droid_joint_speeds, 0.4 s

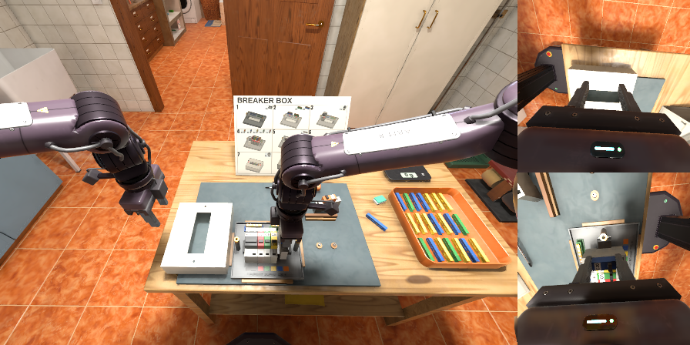R joints 105 23 -116 112 -66 5 86, 403 -68 109, 1 0 -100, -100 0 -1, 42. L joints 125 54 -130 117 -71 13 57, 430 262 173, 0 0 -100, 100 -1 0, 54. Torso joints 751. Base. Camera 135 2 651, 67 1 -74, 1 -100 0

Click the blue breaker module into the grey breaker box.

[-0.09, -0.08, -0.02, -0.17, 0.00, 0.08, -0.06, 0.71, 0.00, 0.00, 0.00, 0.00, 0.00, 0.00, 0.00, 0.51, 0.000, 0.000, 0.000, 0.000]
